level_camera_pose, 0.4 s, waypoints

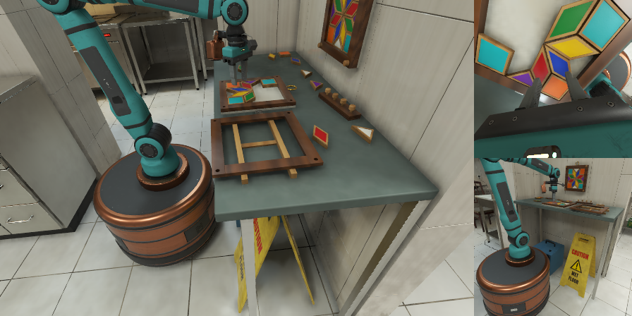R -12 321 867, 0 100 0, -66 0 -75, 47. Camera 1232, -4 63 78, 100 6 0
R497580467500600500434500425047

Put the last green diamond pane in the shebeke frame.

R499579502500600500427500432050
